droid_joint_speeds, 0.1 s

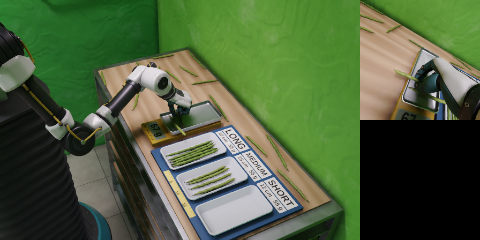R joints 13 21 100 14 -79 31, 501 -348 63, 0 18 -98, 91 -41 -7, 7, tips 15 35 125, 24 56 126, 7 58 126, -10 40 66, -21 39 59. Torso joints 428. Base. Camera -278 -1133 966, 54 54 -65, 70 -71 0

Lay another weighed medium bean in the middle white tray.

[0.00, 0.00, 0.00, 0.00, 0.00, 0.00, 1.00, 0.004, -0.010, -0.005, -0.002, 0.014, -0.003, -0.004, 0.019, -0.001, 0.000, 0.000, 0.000, 0.000, 0.000, 0.000, 0.000, 0.000, 0.000, 0.00]
